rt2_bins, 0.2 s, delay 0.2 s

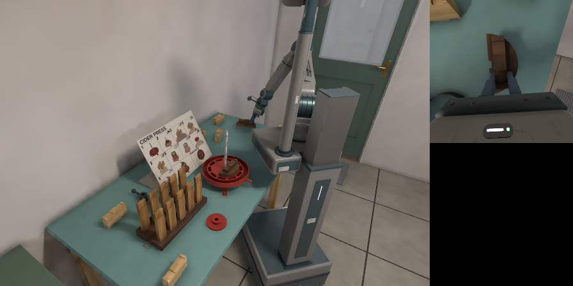R 533 79 76, 16 33 -93, 90 -43 0, 26. Base. Camera -982 698 894, 83 -20 -53, -22 -97 1

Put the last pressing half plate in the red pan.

0 100 153 135 128 129 135 255 128 128 128
